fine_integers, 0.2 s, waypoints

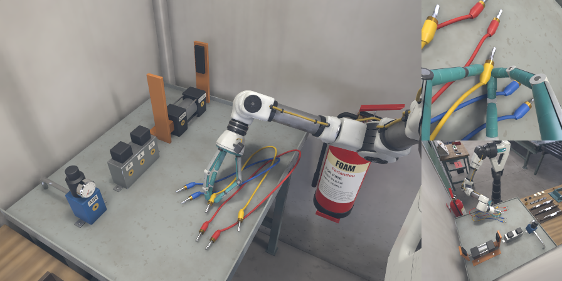R 483 -186 25, 6 67 -74, 99 4 12, 6, tips 0 -20 198, 4 2 201, -3 2 201. Base. Camera 162 332 763, 39 -65 -65, -87 -50 -2
48287,-18621,2489,-17503,-18971,-7928,573,0,-2020,19806,378,168,20084,-286,194,20056,0,0,0

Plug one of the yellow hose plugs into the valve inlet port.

48622,-18471,5953,-18965,-17838,-8488,5091,0,924,18724,-3745,-2162,17518,3715,-2144,17489,7,1,0
